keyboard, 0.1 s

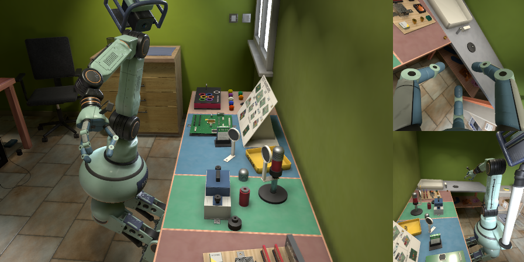R -304 483 754, 21 60 -77, -91 -17 -38, 59, tips 0 -38 147, 32 19 146, -32 19 146. Base. Camera 820, -1 48 88, 100 2 0

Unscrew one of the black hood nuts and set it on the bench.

> d19 f13 s5 i3 q2 j1
